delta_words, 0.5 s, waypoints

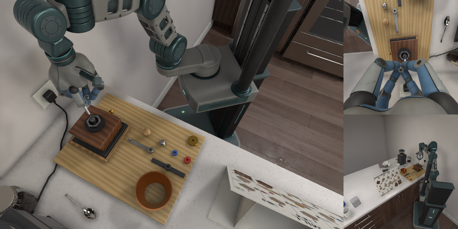R -249 538 372, 1 100 0, -98 1 -20, 9, tips 0 -14 156, 15 0 157, 0 14 156, -13 0 157. Base. Camera 1699, 0 87 50, 100 -1 0

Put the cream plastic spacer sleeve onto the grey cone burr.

R left 17 down 3 near 7 tipaway 0 close 9t500510494i483500491m500484491r518500490 B500500500
